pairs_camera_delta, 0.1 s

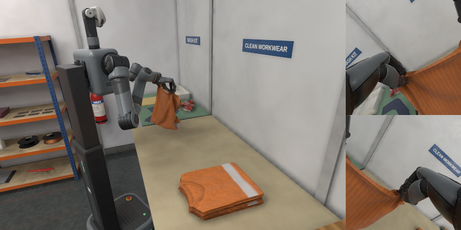R -9 -159 1418, 40 78 48, 83 -53 16, 0, tips 14 41 122, 23 47 124, 6 51 127, -13 48 121. L -92 -227 1598, 40 79 47, -84 52 -17, 0, tips 16 -38 124, 24 -54 125, 6 -52 126, -13 -48 121. Base. Camera 791, -6 -92 -38

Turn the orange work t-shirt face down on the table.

R: position x=+1 y=+8 z=-14 rotation rx=+0.3 ry=+4.1 rz=+0.5 thumb thumb_x=+9 thumb_y=+35 thumb_z=-20 index index_x=-2 index_y=-21 index_z=-12 middle middle_x=+0 middle_y=-16 middle_z=-9 ring ring_x=+0 ring_y=+0 ring_z=+0 | L: position x=+14 y=+4 z=-9 rotation rx=+0.8 ry=+4.2 rz=+0.3 thumb thumb_x=+7 thumb_y=-41 thumb_z=-22 index index_x=-2 index_y=+22 index_z=-12 middle middle_x=+0 middle_y=+15 middle_z=-9 ring ring_x=-1 ring_y=-1 ring_z=+0 | base forward=+0 left=+0 turn_left=+0.0
